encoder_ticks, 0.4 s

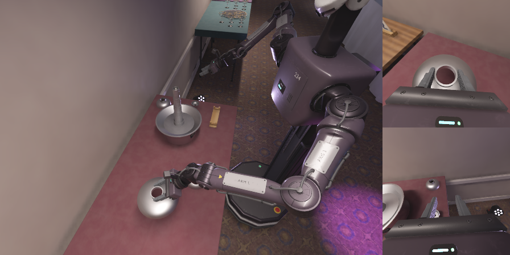R joints 61 117 -104 124 7 -25 -84, 399 -542 260, 76 -31 -58, -38 -93 0, 46. L joints 66 45 -91 79 -16 -33 -81, 715 241 187, 79 0 -62, -1 -100 -1, 55. Torso joints 818. Base. Camera 591 591 984, -6 -66 -75, -99 11 -2
2742,3382,862,3456,2128,1768,1087,46,2797,2560,1017,2944,1868,1676,1122,55,818,0,0,2048

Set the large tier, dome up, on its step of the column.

2742,3382,862,3455,2128,1768,1087,46,2853,2563,1071,3072,1736,1640,1154,46,818,0,0,2048
